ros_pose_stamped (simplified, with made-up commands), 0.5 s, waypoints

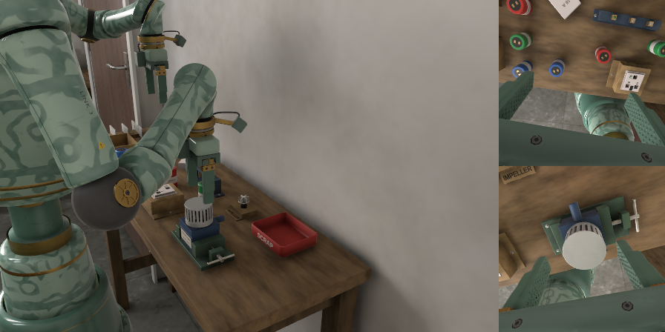R 310 -164 136, -1 0 -100, 0 -100 0, 80. L 333 208 255, 1 0 -100, 0 -100 0, 110. Camera 47 -898 510, 42 82 -39, 89 -46 0
right_pose: {position: {x: 0.3103, y: -0.1638, z: 0.1356}, orientation: {x: -1.000, y: 0.000, z: 0.003, w: 0.000}}
right_gripper: {position: 0.0800}
left_pose: {position: {x: 0.3333, y: 0.2079, z: 0.2546}, orientation: {x: 1.000, y: -0.001, z: 0.005, w: 0.000}}
left_gripper: {position: 0.1100}

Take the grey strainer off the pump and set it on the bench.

right_pose: {position: {x: 0.3049, y: -0.1662, z: 0.0870}, orientation: {x: -1.000, y: 0.000, z: 0.003, w: 0.000}}
left_pose: {position: {x: 0.3333, y: 0.2075, z: 0.2546}, orientation: {x: 1.000, y: -0.001, z: 0.005, w: 0.000}}
